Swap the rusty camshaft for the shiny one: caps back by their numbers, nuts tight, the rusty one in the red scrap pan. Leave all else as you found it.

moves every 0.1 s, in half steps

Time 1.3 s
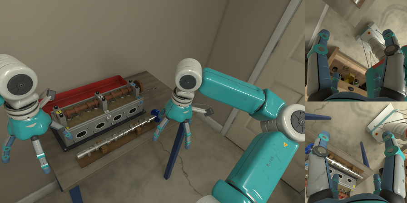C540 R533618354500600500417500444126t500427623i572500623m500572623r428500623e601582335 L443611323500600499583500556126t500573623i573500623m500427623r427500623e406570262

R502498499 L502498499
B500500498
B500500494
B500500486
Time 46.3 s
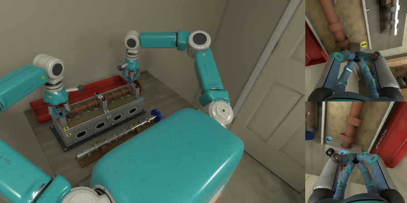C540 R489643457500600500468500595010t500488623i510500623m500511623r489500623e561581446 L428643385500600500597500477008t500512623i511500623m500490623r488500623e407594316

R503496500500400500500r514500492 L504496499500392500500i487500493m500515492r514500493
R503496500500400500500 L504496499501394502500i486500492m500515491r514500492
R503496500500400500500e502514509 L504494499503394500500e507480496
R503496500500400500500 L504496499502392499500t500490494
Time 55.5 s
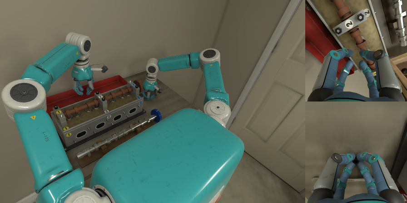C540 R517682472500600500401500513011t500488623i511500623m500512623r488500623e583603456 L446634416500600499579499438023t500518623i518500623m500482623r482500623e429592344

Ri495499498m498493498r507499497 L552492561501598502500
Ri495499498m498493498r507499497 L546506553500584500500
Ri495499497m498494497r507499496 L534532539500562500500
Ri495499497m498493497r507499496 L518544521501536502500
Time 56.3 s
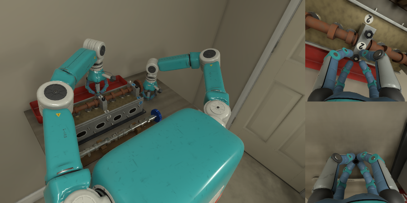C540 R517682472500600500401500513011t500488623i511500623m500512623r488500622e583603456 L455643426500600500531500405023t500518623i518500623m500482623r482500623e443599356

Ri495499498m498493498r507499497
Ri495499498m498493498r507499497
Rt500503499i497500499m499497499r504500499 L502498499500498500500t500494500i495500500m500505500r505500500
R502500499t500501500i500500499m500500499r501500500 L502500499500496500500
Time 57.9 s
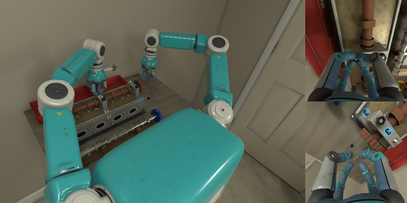C540 R510640463500600500446500584023t500482623i517500623m500518623r483500623e583584449 L455643426500600499600500495007t500510623i510500622m500489623r490500622e443598355

R476464463500598500500e477472486 L502496499501388502500
R474476464500598500500e478476487 L502496499501388502500
R474486464500600500500e478476487 L502496499502388499500
R475488461500600500500e477476486 L502496499502388499500
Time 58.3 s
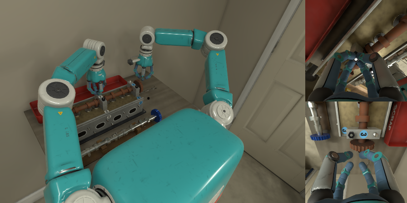C540 R505635455500600500516500599023t500482623i517500623m500518623r483500623e577579446 L455643426500600500571500571007t500510623i511500622m500489623r490500622e443597355

R476488463500600500500e477476486 L502496499502388499500
R477490464501598502500e476476484 L502496499500388500500
R481504469501586502500e480482486 L502496499500386500500
R485526476500564500500e481494493 L502496499501386502500e506486498
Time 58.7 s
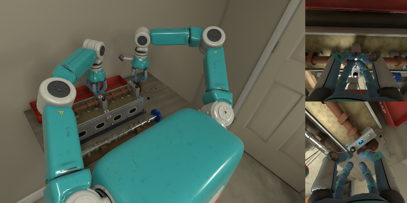C540 R500636448500600501574500568023t500482623i517500623m500518623r483500623e573574443 L455643426500600500495500600007t500510623i511500622m500489623r490500622e444596355

R490540485498538501500e483504502 L502496499500388500500
R496540493498516501500 L502496499500388500500
R502528496500504500500 L502496499500388500500
L502496499503388500500
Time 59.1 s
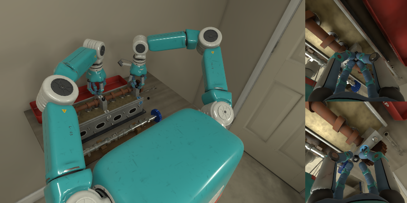C540 R499643447500600500581500558023t500482623i517500623m500518623r483500623e570575444 L455643426500600500423500564007t500510623i511500622m500489623r490500622e445593355

L502496499503388500500
L502496499500388500500
R500498500 L502496499500388500500
L502496499502388499500
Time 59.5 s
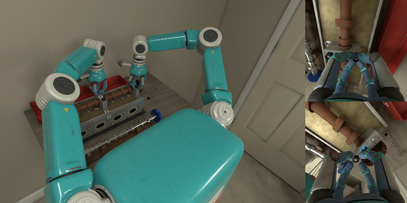C540 R499643447500600500581500559023t500482623i517500623m500518623r483500623e570575444 L455643426500600500401500486007t500510623i511500622m500489623r490500622e446591354

L502496499502388499500
L503496500500388500500
L503496500500412500500
L503496500502456499500
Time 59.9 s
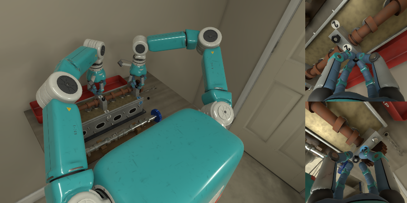C540 R498643447500600500581500559023t500482623i517500623m500518623r483500623e570575444 L455643426500600500433500426007t500510623i511500622m500490623r490500622e447590354

Lt500477483r529501477
hold
hold
R502498499500498500500t500505500i495500500m500495500r505500500 L503496500500504500500t500487493i483500490m500518489r516500490
R503500497500496500500 Lt500500501i499500500m500501500r501500500
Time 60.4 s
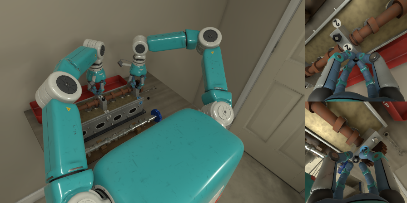C540 R498643447500600500581500559021t500483623i517500623m500517623r483500623e570575444 L455643426500600500434500425007t500510623i511500623m500489623r490500622e447589354

R503500497500496500500t500506500i495500500m500495500r505500500 L503496500500506500500t500501500i501500500m500499500r499500500
R502498499500494500500t500506500i495500500m500494500r505500500 L502496499500510500500t500502500i502500500m500497500r498500500
R502498499500494500500t500506500i499500500m500495500r505500500 L502498499500522500500t500503498i503500499m500497499r497500499
R502498499500492500500t500500499m500494500r501500500 L502498499501540502500t500504499i504500500m500496500r496500500
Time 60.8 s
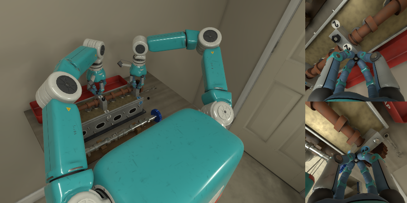C540 R499644447500600500578500562010t500488624i513500624m500512624r487500624e570576444 L455643426500600500428500431013t500513624i514500623m500487623r487500623e447590354

R503498500500476500500t500506496i491500495m500491495r509500495 L502498499501568502500t500504499i504500500m500496500r495500500
R503498500500456500500t500516490i477500486m500479486r522500486 L502496499498590501500t500503500r497500500
R502498499500426500500t500524484i468500476m500470475r532500475 L499498498498602501500i501500500r499500500
R500496497500402500500t500526482i467500475m500468473r531500475e502514509 L502498499500604500500
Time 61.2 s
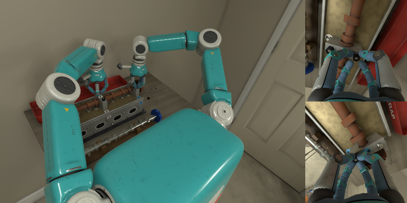C540 R499644447500600500554500584007t500489623i511500623m500509623r490500623e571578445 L455643427500600500401500485021t500517623i517500623m500483623r483500623e446591354

R502496499500390500500i468500475m500470475 L500496497500604500500
R502496499500388500500m500471476 L500496497498604501500
R503496497500388500500e502514509 L502498499498604501500
R503496497500388500500t500522485i472499479m500474480r528499479 L504498499500604500500
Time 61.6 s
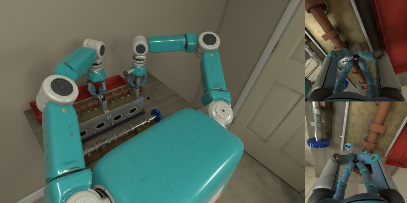C540 R498644447500600500475500597007t500489623i511500623m500509622r490500623e571581448 L455643427500600500419500558021t500518623i517500623m500483623r483500623e445593355

R503496497500386500500t500519487i475499483m500478484r524499483 L503496497500604500500
R503496497500388500500t500521486i473499480m500475481r527499480 L503496497500606500500
R504496499500388500500t500524484i470499477m500472478r529499477e501514507 L502496499500606500500
R504496499502388499500t500525483i469499476m500470476r531499476 L500498497501604502500
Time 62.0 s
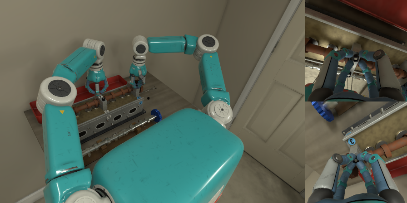C540 R498644447500600499411500547007t500489623i511500623m500509622r490500623e571585450 L455643426501600500483500599021t500518623i517500623m500483623r483500623e444595355

R504496499502388499500i469499476r531499476 L502496499501604502500
R504496499500388500500t500524483i469499476r531499476e500512506 L502496499498604501500
R504496499500388500500i469499475r531499475 L504498499498604501500
R503496500500388500500i469499475m500470475r531499475 L502498499500604500500
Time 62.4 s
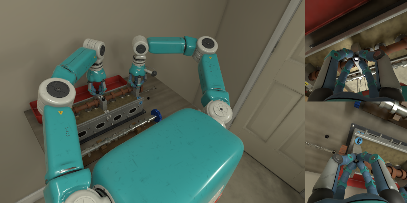C540 R498644446500600500406500466007t500490623i511500622m500510623r490500623e571588451 L455643426500600500557500582021t500518623i517500623m500483623r483500623e443596355

R503496500500388500500i469499475r531499475e500514506 L502496499500604500500
R503496500502388499500i469499475r531499475 L502496499500604500500
R503496500502388499500i469499476r531499476 L503498497500604500500
R503496500500386500500i469499476r531499476e501510504 L502498499498606501500
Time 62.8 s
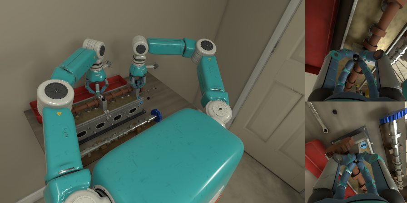C540 R498644446501600500462500408007t500490623i511500622m500510623r490500623e571592452 L455643426500600500598500520021t500518623i517500623m500483623r483500623e443598355

R504496502500388500500i469499476r531499476 L502498499498606501500
R504496502500388500500i469499476r531499476 L502498499500604500500
R503496500500388500500i469498476r531499475 L502498499500604500500
R503496500500388500500i469498476r531498475e501512504 L503496500500604500500
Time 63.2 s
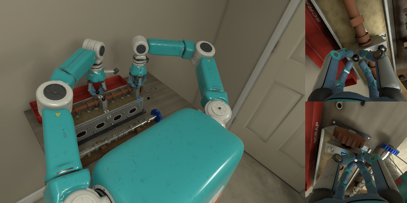C540 R498644446500600500543499410007t500490623i511500622m500510623r490500623e571595454 L455643426500600500584500445021t500518623i517500623m500483623r483500623e442599355

R503496500500388500500i469498476r531498475 L503496500498604501500
R501496502502396499500i469498476r531498475 L502496499498598501500
R501496502501434502500i469498476r531498475 L502498499500562500500
R501496502501476502500i470498476r531498475
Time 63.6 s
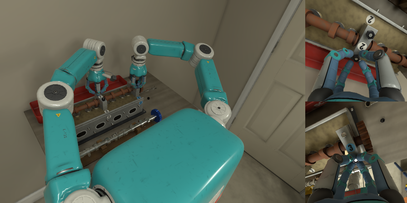C540 R499644446500600500591500458007t500489623i511500622m500509622r489500623e570597454 L455643426500600500533500406021t500518623i517500623m500483623r483500623e443600356

R501496502500496500500i469498476r531498475 L502498499500504500500
Ri470498476r531498475
Ri470498476r531498475
R502498499500500500500i470498476r531498475
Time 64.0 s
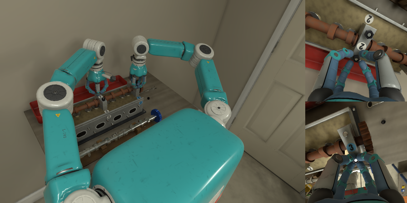C540 R499644446500600500592500460007t500489623i511500622m500509622r489500623e570597454 L455643426500600500532500405021t500518623i517500623m500483623r483500623e442600356

Ri470498476r531498475
Ri469498476r531498475
Ri469498476r531498475
Rt500521486i473498481m500474481r527498480 Lt500498500i498500500m500502500r502500500
R503496500500502500500t500509495i488499493m500488493r513499493 L502496499500498500500t500496500i495500500m500504500r504500500
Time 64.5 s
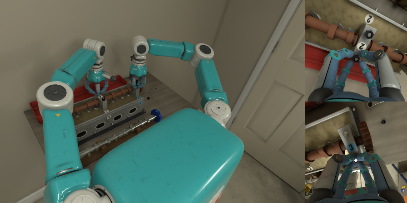C540 R499644446500600500592500460007t500489623i511500623m500509622r489500623e570597454 L455643426500600500532500405020t500517623i516500623m500484623r484500623e442600356

R501496502500506500500t500499500i501500500m500501500r499500500 L500498500500496500500m500504500
R501496502501506502500t500498500i502500500m500502500r498500500 L500498500500494500500t500496500i495500500m500505500r504500500
R501496502501508502500t500497500i503500500m500503500r498500500 L502498499500494500500t500496500i495500500m500505500r504500500
R500496500500522500500t500497499i503500499m500503499r497500499 L502498499501480502500t500496500i495500500m500505500r504500500
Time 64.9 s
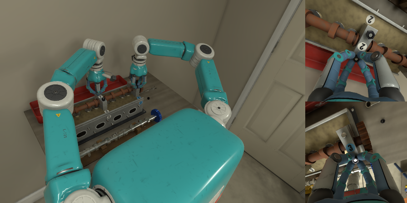C540 R499643447500600500589500455013t500486623i513500623m500513623r486500624e571597454 L455643426500600500537500407012t500513623i512500624m500488624r487500623e443600356

R502496499500540500500t500496500i504500500m500505500r497500499 L502498499501460502500t500499500i498500499m500502499r502500499
R502498499500568500500r497500499 L499498498500430500500t500496497i493500496m500508496r508500496
R502498499500594500500r498500500e499486496 L500498500500404500500t500492495i488500492m500513492r513500492
R500496497500608500500 L502498499500392500500t500493496i489500494m500511494r510500495
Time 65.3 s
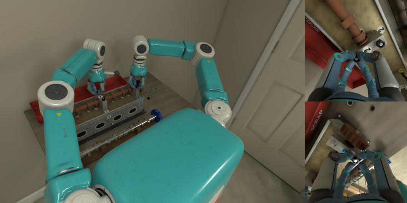C540 R499643447500600500551500414021t500483623i517500623m500517623r483500623e571596454 L455643427500600499581500442010t500512623i510500623m500489623r488500623e443599356

R500496497500612500500 L502496499502388499500i490500495
R502498499500614500500e500486494 L502496499502388499500
R502496499500614500500 L502496499501388502500t500493496i489500494m500511494r511500494
R502496499500612500500 L502496499501386502500
